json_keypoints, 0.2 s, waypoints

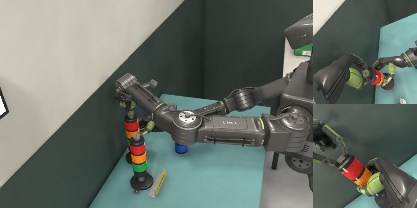R 665 217 937, 34 92 -20, 94 -35 0, 50, tips 16 15 124, 21 79 125, 4 80 126, -12 79 122, -28 88 110. L 665 217 1040, 0 0 -100, -73 68 0, 17, tips 14 -30 124, 23 -63 125, 5 -62 124, -10 -43 56, -22 -42 51. Base. Camera -76 1110 1798, 48 -70 -53, -85 -53 -6
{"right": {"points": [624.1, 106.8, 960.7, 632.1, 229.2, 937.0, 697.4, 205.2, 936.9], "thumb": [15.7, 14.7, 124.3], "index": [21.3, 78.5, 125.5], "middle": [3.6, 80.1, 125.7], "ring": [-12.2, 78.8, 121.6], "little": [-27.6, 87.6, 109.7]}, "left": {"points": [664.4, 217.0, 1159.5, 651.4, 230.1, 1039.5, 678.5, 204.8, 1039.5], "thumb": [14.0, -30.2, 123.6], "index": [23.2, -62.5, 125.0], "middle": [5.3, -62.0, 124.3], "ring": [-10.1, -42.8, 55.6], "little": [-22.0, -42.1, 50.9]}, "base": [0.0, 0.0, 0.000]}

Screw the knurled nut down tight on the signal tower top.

{"right": {"points": [624.3, 107.2, 960.4, 638.9, 227.1, 936.9, 690.2, 208.4, 936.7], "thumb": [17.9, 54.7, 112.3], "index": [20.0, 56.8, 120.5], "middle": [4.6, 66.4, 122.5], "ring": [-12.0, 72.4, 121.0], "little": [-27.6, 88.1, 109.6]}, "left": {"points": [665.0, 216.9, 1159.1, 657.9, 225.1, 1039.0, 673.0, 209.0, 1039.1], "thumb": [14.3, -58.2, 112.7], "index": [21.3, -49.7, 120.5], "middle": [5.4, -51.1, 119.6], "ring": [-10.2, -43.1, 55.3], "little": [-21.5, -42.0, 51.1]}}
